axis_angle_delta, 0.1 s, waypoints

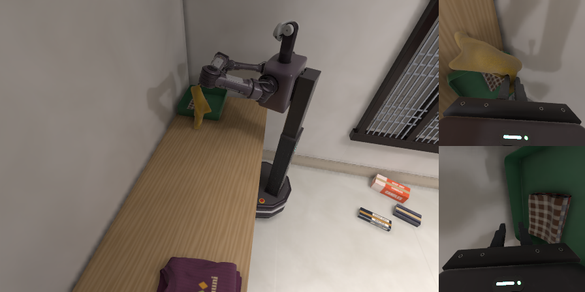R 709 -102 197, 70 36 -61, -60 -16 -78, 27. L 558 124 342, 69 0 -72, 72 0 69, 10. Base. Camera -276 1265 1145, 36 -61 -70, -85 -52 2

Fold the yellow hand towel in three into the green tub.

right position: 0.0 0.0 0.0; rotation: -0.71 0.70 0.10 0.5
left position: 0.1 -0.4 0.5; rotation: -0.12 -0.94 -0.33 1.3; gripper: 0.5
base: 0.0 0.0 0.0
